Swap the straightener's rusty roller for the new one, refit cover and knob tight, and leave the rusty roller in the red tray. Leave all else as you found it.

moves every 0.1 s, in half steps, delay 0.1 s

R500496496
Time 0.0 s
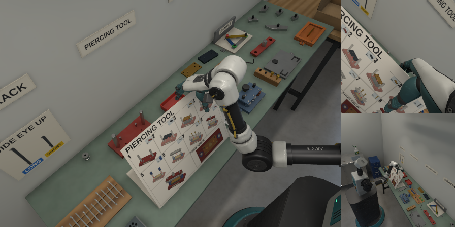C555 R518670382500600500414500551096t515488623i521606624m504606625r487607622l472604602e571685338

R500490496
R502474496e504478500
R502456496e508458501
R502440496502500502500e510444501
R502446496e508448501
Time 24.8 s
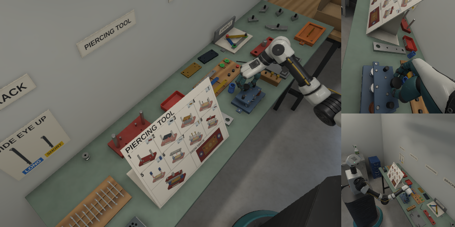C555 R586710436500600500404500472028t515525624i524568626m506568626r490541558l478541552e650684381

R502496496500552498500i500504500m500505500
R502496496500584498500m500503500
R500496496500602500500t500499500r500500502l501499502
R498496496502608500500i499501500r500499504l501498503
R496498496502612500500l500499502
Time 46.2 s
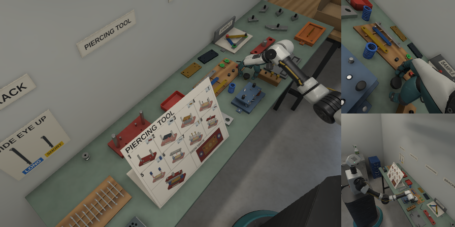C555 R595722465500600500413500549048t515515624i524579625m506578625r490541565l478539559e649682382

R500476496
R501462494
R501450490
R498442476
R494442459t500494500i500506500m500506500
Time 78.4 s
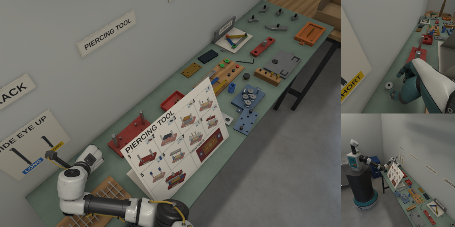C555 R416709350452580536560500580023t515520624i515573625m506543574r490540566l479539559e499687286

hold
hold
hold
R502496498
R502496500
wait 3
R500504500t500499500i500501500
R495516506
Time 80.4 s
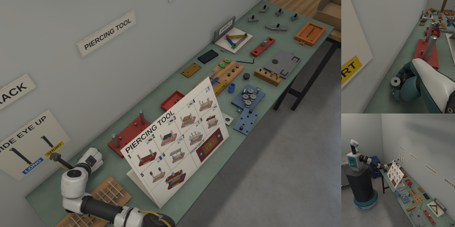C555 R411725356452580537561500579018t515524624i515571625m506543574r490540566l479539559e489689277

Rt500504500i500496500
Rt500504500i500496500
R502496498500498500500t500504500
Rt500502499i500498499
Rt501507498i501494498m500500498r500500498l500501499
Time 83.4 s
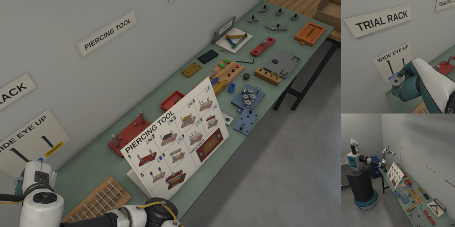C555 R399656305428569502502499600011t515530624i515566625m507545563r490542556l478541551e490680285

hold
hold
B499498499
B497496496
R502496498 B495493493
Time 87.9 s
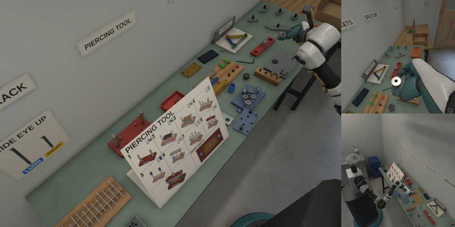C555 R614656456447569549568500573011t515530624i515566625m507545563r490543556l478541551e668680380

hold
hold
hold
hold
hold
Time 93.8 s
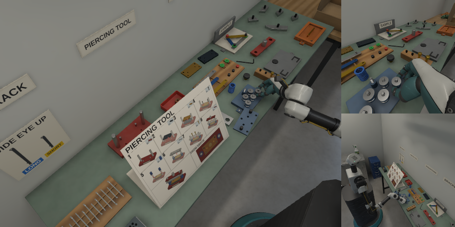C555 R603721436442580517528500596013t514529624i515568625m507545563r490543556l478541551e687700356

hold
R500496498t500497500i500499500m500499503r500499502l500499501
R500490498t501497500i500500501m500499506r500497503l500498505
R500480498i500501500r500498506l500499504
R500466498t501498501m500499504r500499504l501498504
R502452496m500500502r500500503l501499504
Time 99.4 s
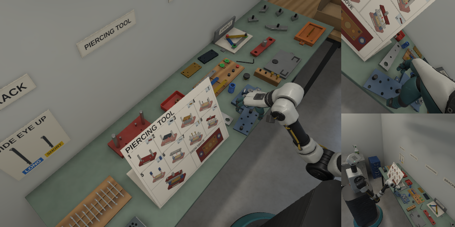C555 R582710398508599511417500556080t515500624i523594625m506594625r490540566l479539559e641714339

R500536496500498498500
R498540496
R498540496
R500534496
R502524498
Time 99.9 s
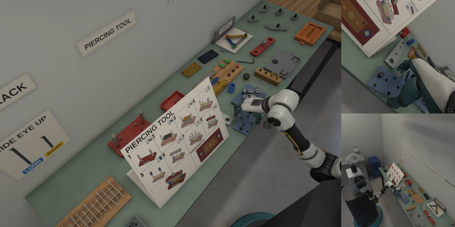C555 R582720397509599511417501556079t515500624i523594625m506594625r490540566l479539559e645716335

R502516500
R502510500t500506500i500492500m500494500
Rt500512500i500486500m500488500
R500500498t500512500i500486500m500488500
Rt500512500i500496501m500488500
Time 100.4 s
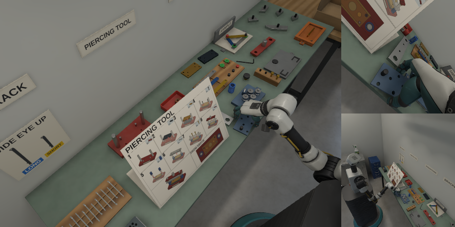C555 R582724398509599511417501556068t515505624i523587625m506589625r490540566l479539559e647717333

R500498496t500506500i500497500m500499499
Rt501518499i499492500m500495499r500500498l500500498
Rt502529497i499486499m500490498r500500497
Rt502531496i499485499m500487498l501500497
Rt502531495i499483498m499485497r500500497
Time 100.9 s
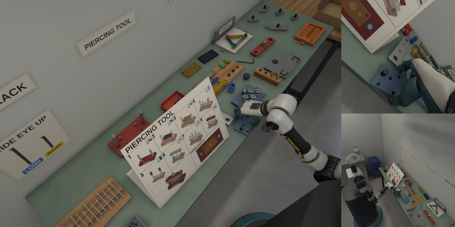C555 R582724398509599512417501556063t515508624i524585625m506585625r490540564l479539558e647717333

Rr500500497l501501497
hold
Rr500500497l500500498
Rl500500498
R500498498r500501497l500500498
hold
R500500498r500501498l500501498
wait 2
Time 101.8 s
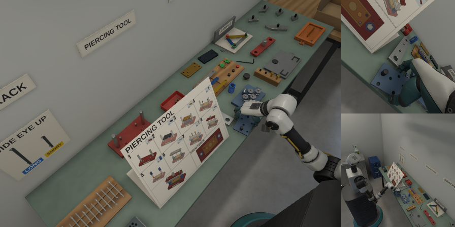C555 R582724398509599512417501556062t515508624i524584625m506585625r490541557l478540552e647717333

R500492498r500501499l500501499
R500484498
R500466498
R500446500r499502499
R502430504
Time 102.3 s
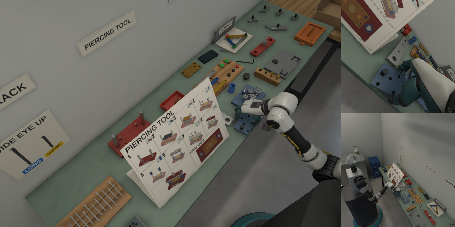C555 R582721398509599511417501556062t515508624i524585625m506585625r490542556l478542551e647716334

R503426512500502502500
R507436533498504504500
R513454553494506503500
R520474574492508505500
R523486586491510507500
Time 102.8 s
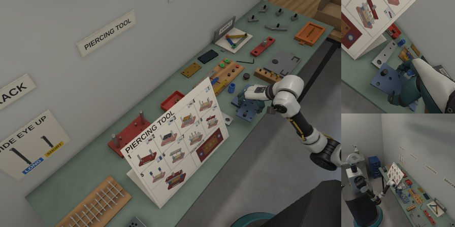C555 R584708406507599508419501558062t515508624i524584625m506585625r490543555l478542551e647710349

R524492592491512509500
R522494588491512509500
R518498574493508507500
R513500557495506506500
R509502535
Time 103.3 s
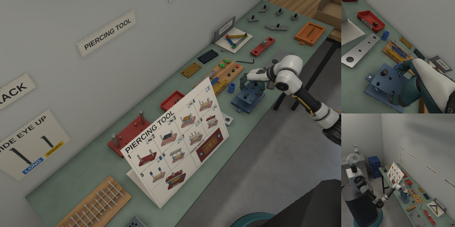C555 R589708428501600499424501565062t515508624i524585625m506585625r490543555l478542551e660698367

R505504516500502502500
hold
R502496498
hold
hold
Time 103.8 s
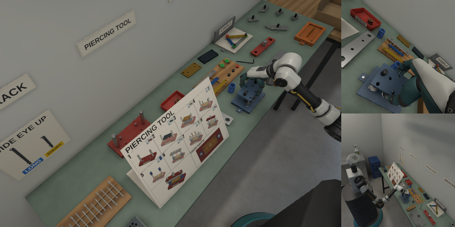C555 R590710432500600499425501566062t515508624i524584625m506585625r490543555l478542551e662696369

Rt500531495m501486498
hold
hold
R498492496
Rt503530495m499485497
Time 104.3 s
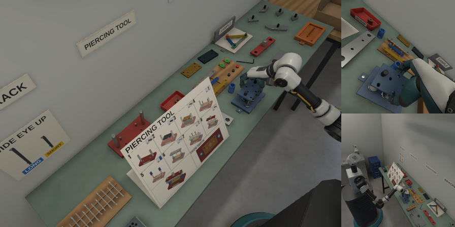C555 R590710432500600499425501566062t513508624i524584625m507585625r490543555l478542551e662696369

R500492496
hold
Rt504530495
R500494498500502500500
R500498498500504500500
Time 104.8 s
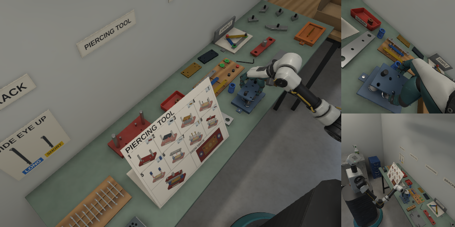C555 R590710432500600499425501566062t514508624i524584625m507585625r490543555l478542551e662696369

R498500498500506500500
R500502498500506500500
R500502498
R500504496
R500504496
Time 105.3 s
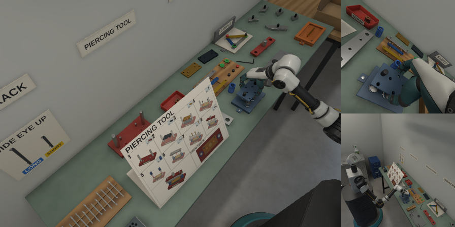C555 R590712432500600498427501569062t515508624i524584625m507585625r490543555l478542551e661697368

R500504496
R500506496
R500506496
R500504496
R500504496t504530495i498483498
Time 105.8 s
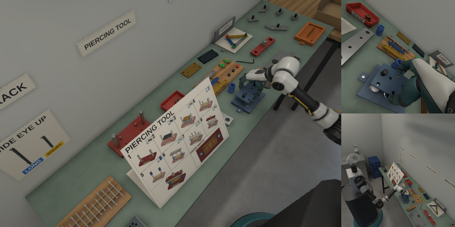C555 R590714432500600499427501569062t515508624i524585625m507585625r490543555l478542551e661698367

R500504496
R500492496
hold
hold
hold
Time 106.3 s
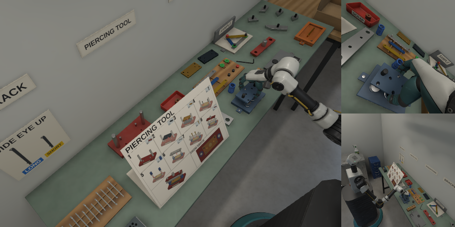C555 R590714432500600498427501569062t517508624i523585625m506585625r490543555l478542551e661698367

hold
Rt501530495
R500494496
R500496496
R500498496
R502500496
R502504496
R500506496
R500508496
R500494498t500530496
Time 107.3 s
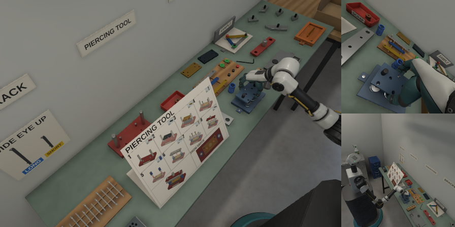C555 R590715432500600499427501569062t516508624i523585625m506585625r490543555l478542551e661698366

hold
hold
R502494496
hold
hold
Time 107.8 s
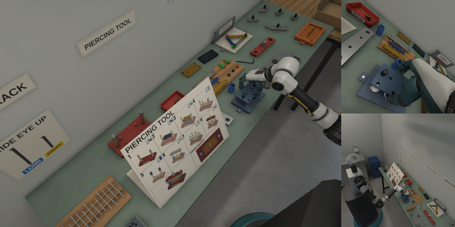C555 R590714432500600498427501569062t515508625i523585625m506585625r490543555l478542551e661698367

hold
R500496496
R502498496
hold
R500498498
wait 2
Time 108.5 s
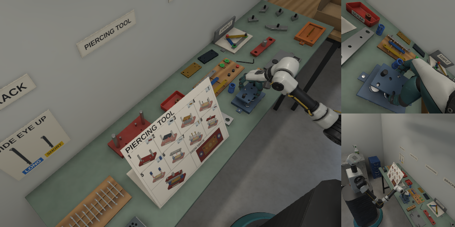C555 R590715432500600498427501569062t514508625i523584625m507585625r490543555l478542551e661698367

R500494498
R500494498502500500500
R500496498
R500498496502500500500t504531495i500484499m499486498
R500498496502498500500
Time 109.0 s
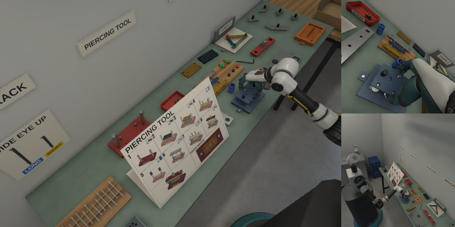C555 R590716433500600499427501569062t514508625i523584625m507585625r490543555l478542551e661699366

hold
R500496498
R500498498
R500500496
R500500496
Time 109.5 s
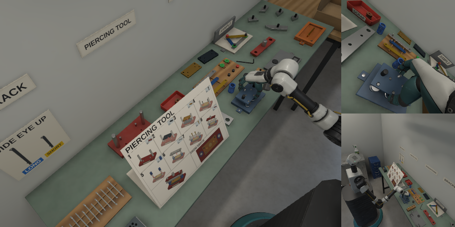C555 R590717433500600500427500568062t515508625i524585625m506585626r490543555l478542551e661699366

hold
R500500498
R498500498498500500500
R498498498496498498500
R498498498494498495500
R498498498496500496500
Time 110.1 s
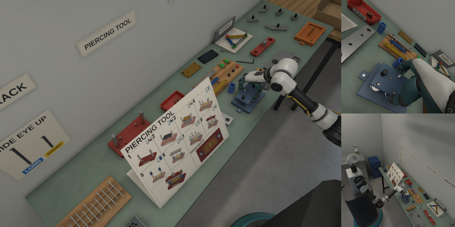C555 R590717433502600498426503567062t515508625i524585625m506585626r490543555l478542551e660699366

R500494498502500500500
hold
hold
hold
hold
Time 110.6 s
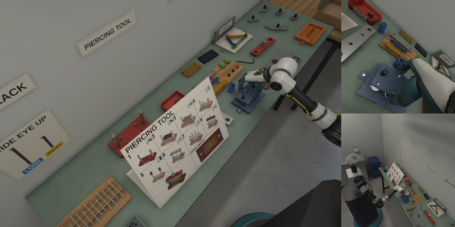C555 R590717433502600498426503567062t515508625i524585625m506585626r490543555l478542551e660698366

R500496496t502523497i498487499m500489498
Rt501508500i499496500m500496500
Rt500499500i500501500m500501500
Rt500497500i501503500m500503500
Rt500496500i501505500m500505500
Rt500494500i500508500m500507500r500498504l500499504
Ri500504500m500504500l500499503
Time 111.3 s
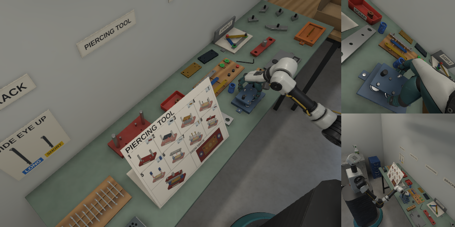C555 R590717433502600498426503567068t515505625i524588625m506588626r490543555l478542551e660699366

Rt500498500r500498507l501498506
Rt500499500i500501500m500502500l501499503
R500490498r500500502
R500480498r500500502l500500502
R500468498r500500502
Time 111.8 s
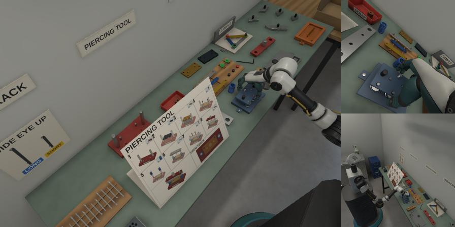C555 R590716433502600498426503567078t515500625i524593626m507593626r490541563l478540556e660698366

R500458502500498500500
R503454514500494502500r500500502l501500502
R507456533500490502500t500505500i499495500m500495500r500499502
R511464557500482502500t500511500i499489500m500489500
R513472577502476502500t500511500i500489500m500488500
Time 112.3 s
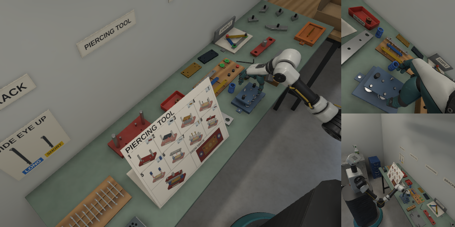C555 R590708436502600497423503564078t515500625i524593626m507593626r490541565l479539559e659693371

R514482588502472502500t500501500i500501500m500500499
R514492588502472502500t500508500i500497500m500497499r500500499l500500499
R513504577504474502500t500503500i500497500m500497500r500501500l500499500
R512514563504480502500t500503500i500496500r500501500
R510518545502484502500t500502500m500499500r500500501l500500501
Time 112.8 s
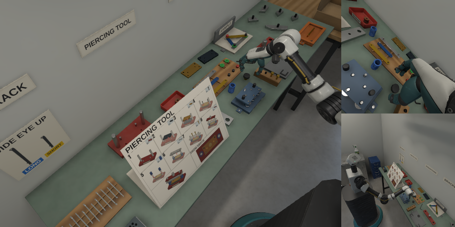C555 R593705458501600498411501545056t515513625i524583626m507583625r490540566l479539559e650679381

R506514529502490500500t501514498i500494499m500494499r500500498l500501499
R503508510t500499500i500499500m500499500r500499500l501500500
R502500500502498500500t500498500
Ri500502500r500500501
hold
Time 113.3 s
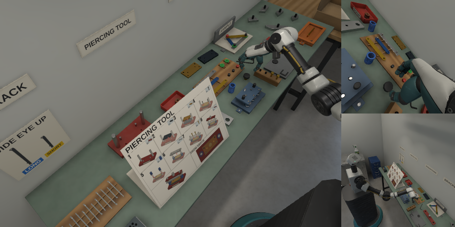C555 R595709465500600499407500538049t515516624i524580626m506579625r490540566l479539559e644672384

Rt500499500
hold
R500502496t500504500i500499500m500498500
R500512496t500510499i500496500m500495499r500500498l500501499
R502526496t500505499i500498500m500498499r500500499l500501500
R503538494t500498500m499500500r500500501
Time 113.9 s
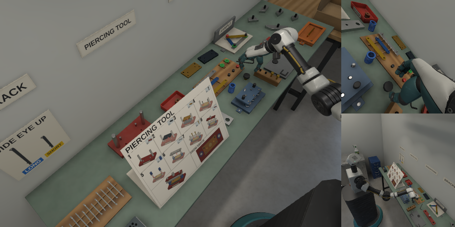C555 R595710466500600499407500537047t515517624i524579625m506578625r490540566l479539559e644672384

R503542494m500502500r500500501l500500501
R503540494m500501501
R502530496t500511500i500488500m500489500
R500520496
R500508496t500508500i500492500m500492500
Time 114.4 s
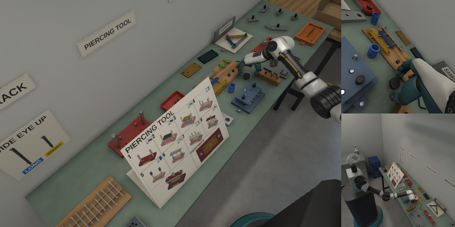C555 R595721465500600499407500537044t515517624i524576625m506576625r490540566l479539560e643674383

Rt500508498i499497499m500497499r500500499l500500499
Rt502518495i499493498m500493497r500500497l500500497
Rt503529490i498487496m500488495l501500497
Rt503528490i498486496m500487495r500500497
Rt503528490i498484496m499486495r500500497l501501498
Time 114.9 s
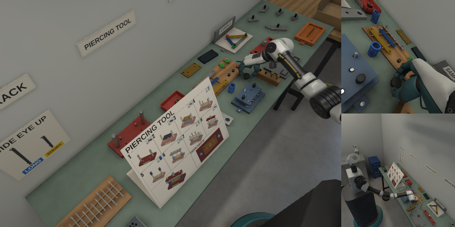C555 R595722465500600499407500537026t515527624i524568625m506568625r490540564l478539557e643675383

Rm499485495l501500498
R500492496r500500497l500500498
R500486496m500486495r500500497l500500498
R500470496500498500500
R500450496500492500500t502525491i498487496m500488495r500501497l500501498
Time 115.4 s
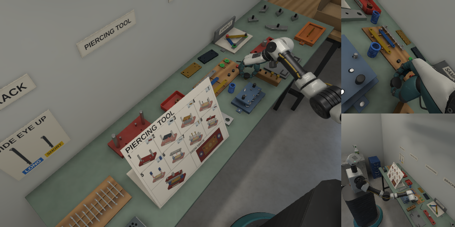C555 R595721465500600499407500537025t515527624i524567625m506567625r490540559l479540554e643674383

R499434492502484500500t502523492i498488496m500489496l500501498
R498428482500476500500t502522493i499489497m500490496
R493434465500466500500t502521494r500501499l500501498
R485444446500458500500
R478464426500452500500i498490497r499501499
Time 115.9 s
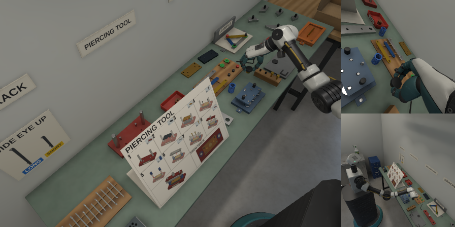C555 R594706461500600500402500518025t515527624i524567625m506567625r490541557l478541551e643670385

R474474411500448500500
R474484409498450500500t501520494m500491497r499502499
R475490414498452500500
R480500430498462500500t502521493
R486512451498474500500t502522493i499489497m500490496
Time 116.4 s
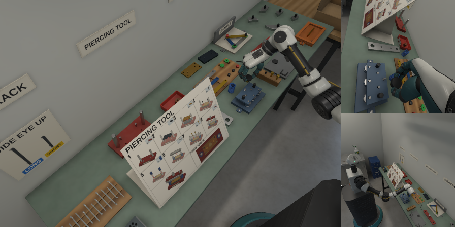C555 R588702441501600500403501475026t515527624i524567625m506567625r489543556l478542551e645675383

R491518471498486502500
R495516486t502524492i498488497m500488496
R501510494500498500500i498488496
hold
Rm499488495
